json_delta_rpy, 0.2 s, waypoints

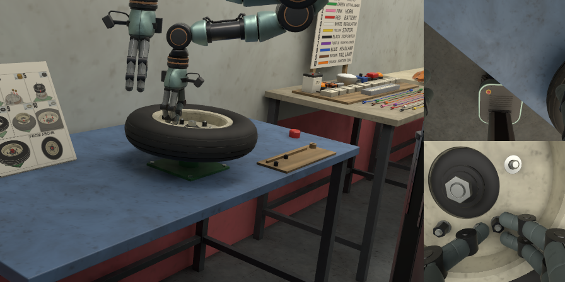R 571 -261 147, 0 0 -100, 40 92 0, 10, tips 0 -14 145, 12 13 146, -12 13 146. L 638 90 314, 0 0 -100, 0 -100 0, 126, tips 0 75 145, 12 -74 147, -12 -74 147. Base. Camera 506 1303 528, -3 -96 -27, -100 1 9

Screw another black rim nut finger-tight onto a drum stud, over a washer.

{"right": {"position": {"x": 2.6, "y": -0.4, "z": 0.5}, "rotation": {"roll": 0.0, "pitch": -0.4, "yaw": 29.0}, "thumb": {"thumb_x": 0.0, "thumb_y": 0.4, "thumb_z": -0.1}, "index": {"index_x": 0.0, "index_y": -0.3, "index_z": -0.5}, "middle": {"middle_x": 0.0, "middle_y": -0.6, "middle_z": 0.1}}, "left": {"position": {"x": 0.0, "y": 0.1, "z": -0.1}, "rotation": {"roll": 0.0, "pitch": -0.1, "yaw": 0.0}}, "base": {"forward": 0.6, "left": 0.7, "turn_left": 0.0}}
